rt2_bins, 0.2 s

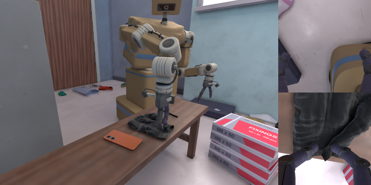R 590 -375 351, -6 11 -99, -49 86 12, 23, tips 0 -20 147, 0 19 147. L 341 280 272, -6 0 -100, 0 -100 0, 126, tips 0 75 146, 0 -74 147. Camera 980 -738 646, -81 51 -29, 53 85 1

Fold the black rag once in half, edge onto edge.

0 137 113 130 113 118 128 209 128 128 128 128 128 128 128 128 128 128 128 128 0 128 128 128 128 128 128
